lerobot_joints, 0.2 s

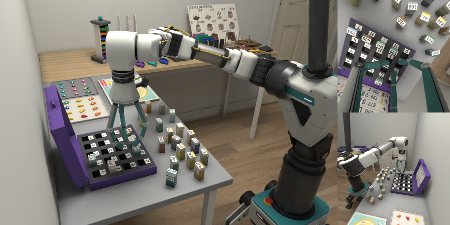R joints 128 33 -87 90 104 -101 -23, 722 -133 94, 1 2 -100, 14 99 2, 30, tips 0 -21 199, 19 11 200, -19 11 199. Torso joints 108. Base. Camera 947 534 594, -42 -76 -49, -88 47 3
{"j1.pos": 127.8, "j2.pos": 32.7, "j3.pos": -87.4, "j4.pos": 90.1, "j5.pos": 104.3, "j6.pos": -100.5, "j7.pos": -23.1, "grip.pos": 17, "thumb_x.pos": 0.0, "thumb_y.pos": -21.5, "thumb_z.pos": 199.5, "index_x.pos": 18.7, "index_y.pos": 10.7, "index_z.pos": 199.7, "middle_x.pos": -19.0, "middle_y.pos": 10.9, "middle_z.pos": 199.4, "t1.pos": 108.0, "forward.pos": 0.0, "left.pos": 0.0, "turn_left.pos": 0.0}

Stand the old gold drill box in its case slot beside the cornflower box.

{"j1.pos": 129.3, "j2.pos": 41.7, "j3.pos": -86.8, "j4.pos": 105.2, "j5.pos": 107.4, "j6.pos": -100.6, "j7.pos": -13.9, "grip.pos": 17, "thumb_x.pos": 0.0, "thumb_y.pos": -21.1, "thumb_z.pos": 199.7, "index_x.pos": 18.5, "index_y.pos": 11.0, "index_z.pos": 199.6, "middle_x.pos": -18.7, "middle_y.pos": 10.9, "middle_z.pos": 199.3, "t1.pos": 108.1, "forward.pos": -0.1, "left.pos": 0.0, "turn_left.pos": 0.0}
